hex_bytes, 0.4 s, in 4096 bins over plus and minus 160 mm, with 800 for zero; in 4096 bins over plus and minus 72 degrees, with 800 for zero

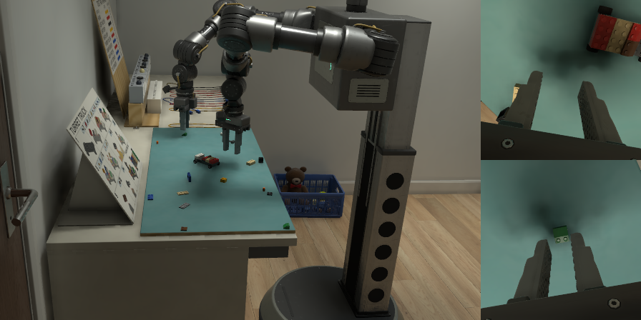R -188 617 1917, 0 100 0, 28 0 96, 22. L -3 598 1632, 0 100 0, -79 0 62, 38. Base. Camera 668, 2 36 93, 100 -4 0

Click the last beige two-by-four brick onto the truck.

800800800800800800CD46506A280380180ACD5A78800800800
